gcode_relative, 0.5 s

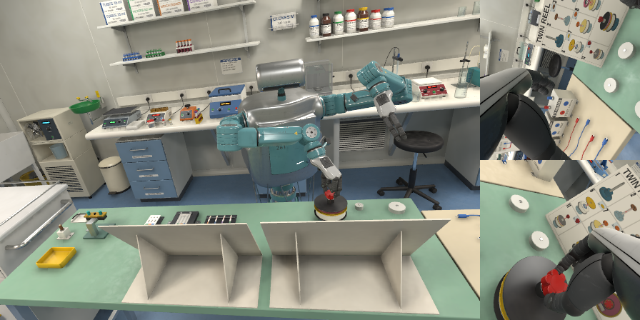R 541 -4 123, 0 0 -100, 99 16 0, 17, tips 10 23 124, 16 65 126, 6 45 63. L 542 240 302, 23 41 -88, -88 48 0, 96, tips 16 26 115, 22 -120 115, 4 -120 117. Base. Camera 1305 -445 715, -88 15 -44, 24 96 -14

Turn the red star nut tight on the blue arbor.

T1 G91 G1 X0.4 Y0.4 Z-0.2 A0.0 B0.0 C0.0 S21.0
T1 M100 (thumb) -11.2 -19.2 4.1
T1 M100 (index) -1.7 20.4 5.5
